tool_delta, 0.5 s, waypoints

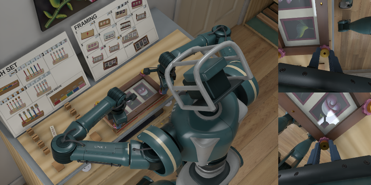R 160 1519 1029, -1 100 -1, -23 1 97, 24. L -46 1518 846, -1 100 -1, 42 0 -91, 24. Base. Camera 1588, 3 83 55, 100 -3 0

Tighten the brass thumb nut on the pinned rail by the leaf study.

R503499500499500627489 L502500500501501628488 B500500500
